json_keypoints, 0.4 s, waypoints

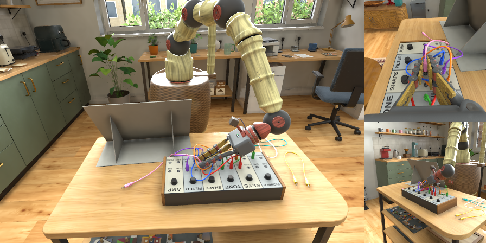R 634 70 97, -1 -84 -54, -100 1 0, 11. Base. Camera 1210 -8 576, -88 1 -48, 3 100 -4
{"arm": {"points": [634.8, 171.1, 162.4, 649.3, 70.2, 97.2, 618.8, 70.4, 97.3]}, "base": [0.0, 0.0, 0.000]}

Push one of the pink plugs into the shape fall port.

{"arm": {"points": [634.4, 156.3, 185.5, 647.2, 74.9, 97.2, 620.4, 75.1, 97.2]}, "base": [0.0, 0.5, 0.000]}
